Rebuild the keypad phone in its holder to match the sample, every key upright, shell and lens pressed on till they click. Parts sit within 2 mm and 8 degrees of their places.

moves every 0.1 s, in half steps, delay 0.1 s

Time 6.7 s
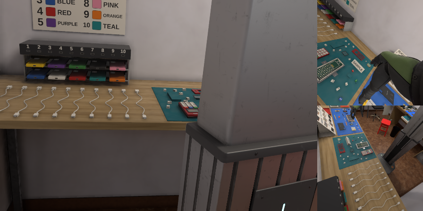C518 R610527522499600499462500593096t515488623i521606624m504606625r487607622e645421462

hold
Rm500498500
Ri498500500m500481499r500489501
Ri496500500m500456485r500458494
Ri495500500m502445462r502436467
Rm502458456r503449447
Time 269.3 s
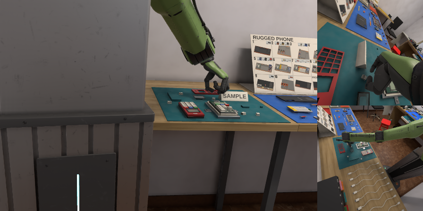C518 R564584551492600496595506470005t517533607i518562608m506543574r490540566e532530488

hold
hold
hold
hold
hold
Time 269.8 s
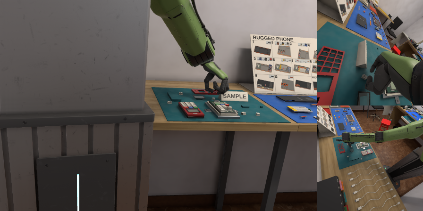C518 R564584551492600497595506470005t517533607i518562608m506543574r490540566e532530488

hold
R499518504502500502500
R499534508503500505500
R499532506
R500518502
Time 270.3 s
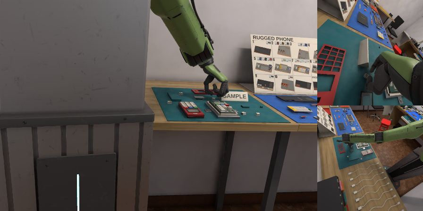C518 R563588551491600497595508470005t517533607i518562608m506543574r490540566e530530489

R500508500
hold
hold
Rt500503500i501495500
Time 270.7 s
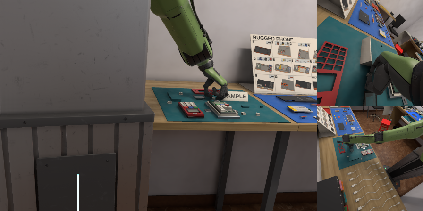C518 R563590552490599498595509470005t517533607i518562608m506543574r490540566e530530489

Rt500504500
Ri501494500
Ri500494500
Rt500499499i500498499
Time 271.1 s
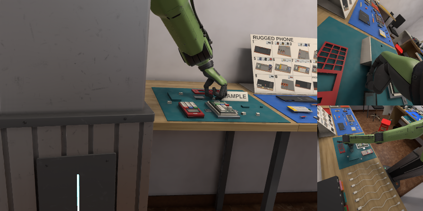C518 R563590552490599498595509470000t517535607i519557609m506544574r490540566e530530489

Rt501501498i501496497m500500498r500500498
Rt501503497m500500497r500500497
Rt501505498i501496498
Rt500505498i500496498m500500497r500500497
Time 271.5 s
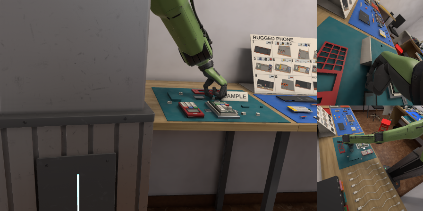C518 R563590552490599498595509470001t518534606i519556608m506544572r490540564e530530489

Rm500500497r500500497
Rm500500497
R500498500m500500497r500501497
R500488500
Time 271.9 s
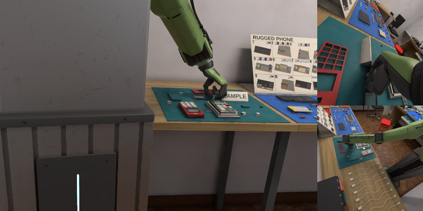C518 R563590552490599498595509470001t518534606i518556608m506544569r490540560e530530489

R498476500498502498500m500500497r500501498
R497458491499504496500
R497446479497506491500
R492456458500502484500
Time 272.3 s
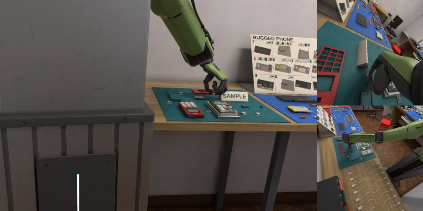C518 R563584551493600497594506468001t517534606i518556608m506544565r490542558e531530488

R485474437506498477500
R483488425510494473500
R484492421514488474500m500501499r500501499
R482496414516484476500
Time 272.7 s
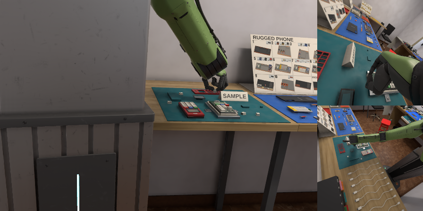C518 R561578538510599503595491470001t517534606i518556608m506544565r490542558e539536474

R483498409515480478500
R484498403515480482500
R483496398512482486500
R483496400512486490500
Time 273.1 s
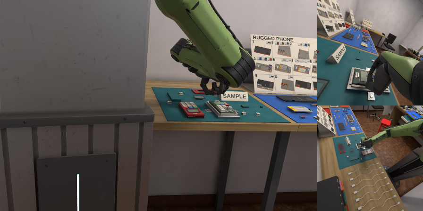C518 R558577515525595519596478484001t517534606i518556608m506545564r490542557e555533446

R484496407509488493500
R487496427507492497500
R489496452504496499500
R491500476
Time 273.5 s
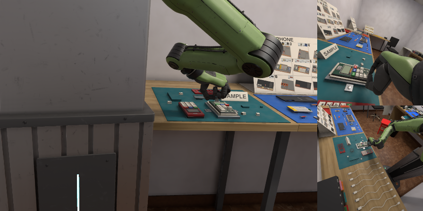C518 R556576501527593526596476488001t517534606i518556608m506545564r490543557e563525436

hold
hold
hold
R500500500
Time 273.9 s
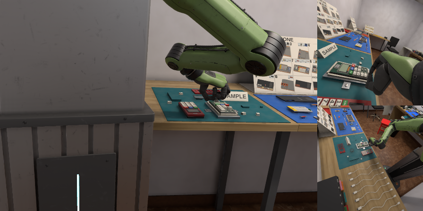C518 R555576499526593526596476488001t517534606i518556608m506545564r490543557e564523435

B500500505
R500500500500500500500 B500500513
B500500524
R498500502 B500500534
B500500543
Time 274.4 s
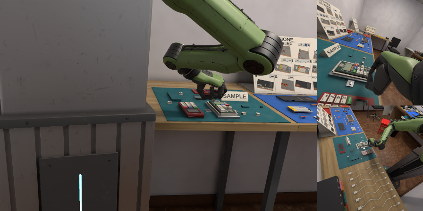C518 R552576502525593527597476492001t517534606i518556608m506545564r490543557e563523438

B500500551
B500500558
B500500564
R498498502 B500500570
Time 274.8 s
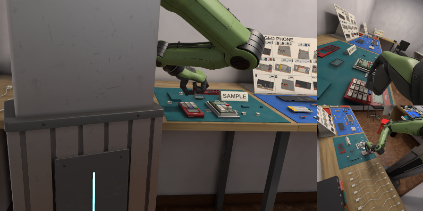C518 R536576515521593531597476506001t517534606i518556608m506545564r490543557e556524454

B500500575
B499500578
B500500580
B500500581
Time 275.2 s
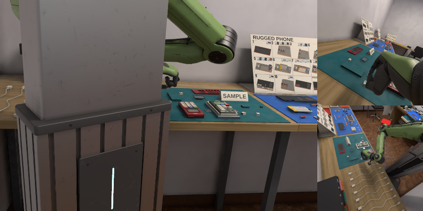C518 R510576530514593534593476527001t517534606i518556608m506545564r490543557e543524474

B500500582
B500500581
B500500578
B500500573
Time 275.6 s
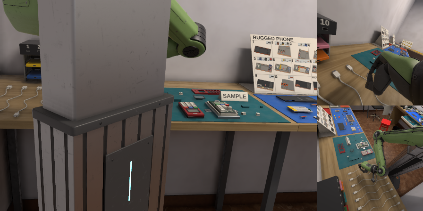C518 R478576539505593537584476549001t517534606i518556608m506545564r490543557e524524493

B500500569
B500500564
B500500556
B500500549
